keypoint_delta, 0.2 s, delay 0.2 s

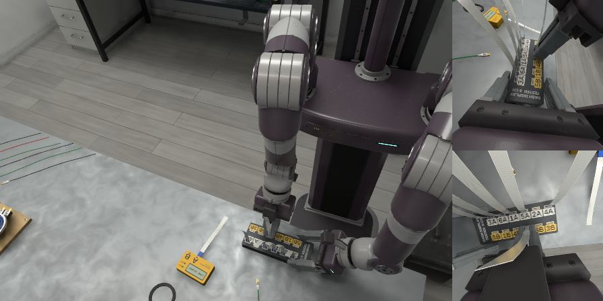R 33 848 428, -13 95 -28, -91 0 41, 10. L 100 857 375, -76 56 34, 41 0 91, 70. Base. Camera 1685, -8 76 65, 99 10 0

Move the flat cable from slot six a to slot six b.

R500501500514499494486499506 L499506502498505488507505508 B500500500
